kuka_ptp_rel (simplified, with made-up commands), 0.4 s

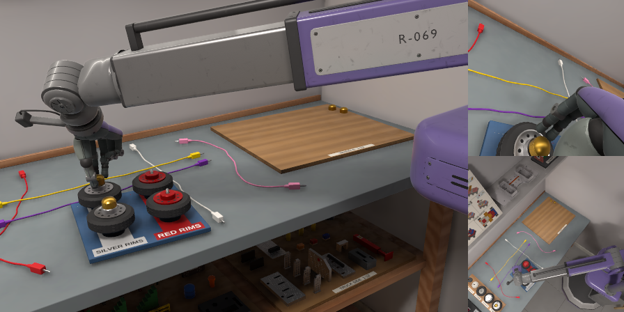R joints -45 81 232 -37 -77 87, 646 446 80, -1 0 -100, 82 -58 -1, 28, tips 15 26 122, 24 69 123, 6 69 123, -8 30 76, -18 32 68. Torso joints 714. Base. Camera -196 693 447, 77 -52 -37, -57 -82 -3

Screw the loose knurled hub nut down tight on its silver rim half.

PTP_REL {A1 5.28, A2 -0.88, A3 -55.8, A4 17.03, A5 26.08, A6 -49.04}
GRIP(29.0)
SET_ring({ring_x -0.1, ring_y 0.3, ring_z 1.0})
SET_little({little_x -0.2, little_y -0.1, little_z 2.3})
